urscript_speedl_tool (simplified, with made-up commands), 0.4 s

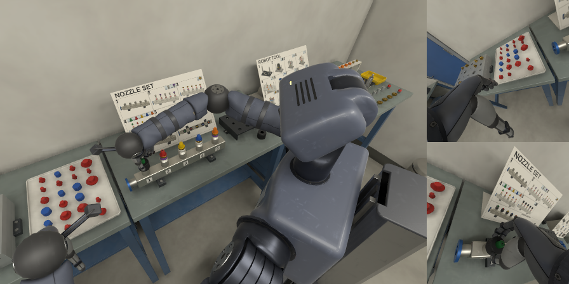R -258 639 539, -1 100 0, -12 0 99, 32, tips 10 22 124, 26 67 126, 6 71 126, -10 43 56, -22 42 51. L -361 594 208, 0 100 0, 83 0 -56, 96, tips 15 12 123, 21 -106 124, 4 -106 125, -13 -107 122, -28 -104 102. Base. Camera 761, 1 70 71, 100 -1 0

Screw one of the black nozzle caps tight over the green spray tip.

right: speedl(in_tool([0.000, 0.000, 0.002, 0.00, 0.00, 0.04]), a=5)
right: rq_move(162)
right: set_thumb([-0.036, -0.056, 0.013])
right: set_index([0.009, 0.034, 0.010])
right: set_middle([0.002, 0.040, 0.011])
right: set_ring([0.000, 0.000, 0.000])
right: set_little([0.000, 0.000, 0.000])
left: speedl(in_tool([0.000, 0.000, 0.000, 0.00, 0.00, 0.00]), a=5)
left: rq_move(0)
left: set_thumb([0.000, 0.000, 0.000])
left: set_index([0.000, 0.000, 0.000])
left: set_middle([0.000, 0.000, 0.000])
left: set_ring([0.000, 0.000, 0.000])
left: set_little([0.000, 0.000, 0.000])
set_base([0.000, 0.000, 0.000])
